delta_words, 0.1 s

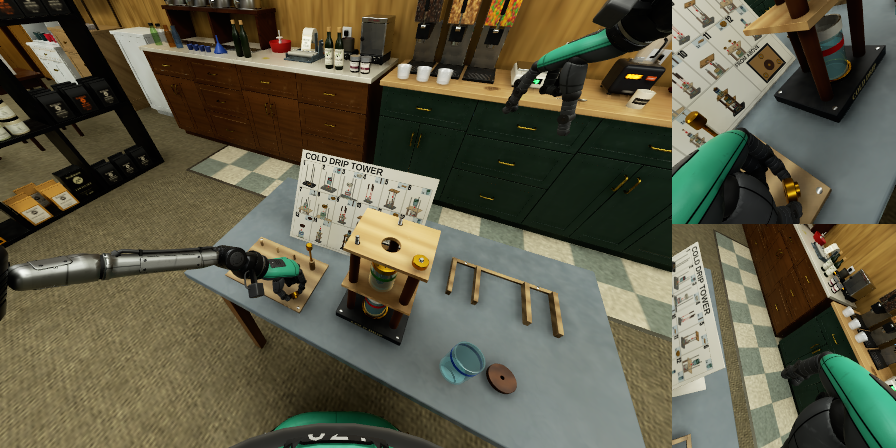R 370 180 455, 12 99 3, -32 1 95, 95, tips 15 -9 124, 24 102 126, 6 102 126, -10 40 66, -21 39 60. L -117 611 328, 10 98 -15, -82 -1 -57, 11, tips 15 -28 124, 16 -64 125, 7 -44 64, -10 -41 58, -22 -41 52. Base. Head 0 43. Camera 1389, 0 72 70, 100 0 0

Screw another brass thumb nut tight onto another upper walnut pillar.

R right 0 open 1t500500500i500500499m500500500r500501499l500500500 L right 1 tipaway 5 tipleft 3 close 11t501490497i501510497m500500499r499499499l500499498 B500500500 E499499
